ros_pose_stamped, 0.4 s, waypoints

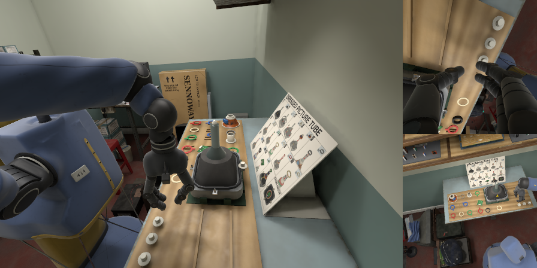R 590 -193 102, -8 -2 -100, -96 -28 8, 23, tips 0 -24 177, 15 22 178, -15 22 178. Base. Camera 778 -560 522, -18 86 -48, 98 16 -8
pose: {position: {x: 0.5900, y: -0.1934, z: 0.1022}, orientation: {x: 0.800, y: -0.599, z: -0.026, w: 0.029}}
gripper: {position: 0.0231}
thumb: {thumb_x: 0.0000, thumb_y: -0.0236, thumb_z: 0.1766}
index: {index_x: 0.0152, index_y: 0.0219, index_z: 0.1780}
middle: {middle_x: -0.0152, middle_y: 0.0222, middle_z: 0.1779}
base: {forward: 0.0000, left: 0.0000, turn_left: 0.000}

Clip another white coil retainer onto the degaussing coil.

pose: {position: {x: 0.5547, y: -0.2133, z: 0.0742}, orientation: {x: 0.730, y: -0.681, z: -0.035, w: 0.041}}
gripper: {position: 0.0241}
thumb: {thumb_x: 0.0000, thumb_y: -0.0233, thumb_z: 0.1766}
index: {index_x: 0.0152, index_y: 0.0223, index_z: 0.1781}
middle: {middle_x: -0.0152, middle_y: 0.0214, middle_z: 0.1778}
base: {forward: -0.0002, left: 0.0000, turn_left: 0.000}
